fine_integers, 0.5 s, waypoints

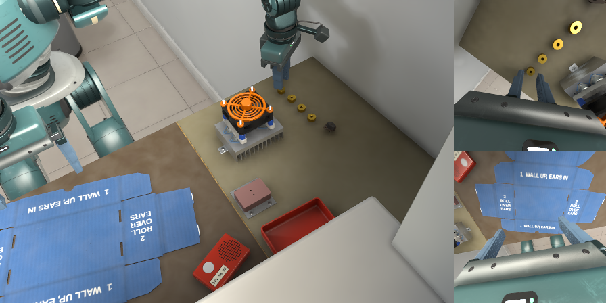R 417 13 988, 0 0 -100, 0 -100 0, 110. L 297 544 825, 1 0 -100, 52 -85 0, 26. Base. Camera 872 147 1459, -57 23 -79, 49 86 -10
41670,1317,98800,31412,-24,5,11000,29706,54444,82504,30212,8544,181,2637,0,0,0

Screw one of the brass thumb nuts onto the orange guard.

41661,1301,98796,31412,-22,2,11000,29717,54273,80118,30157,8746,174,2638,2,10,1
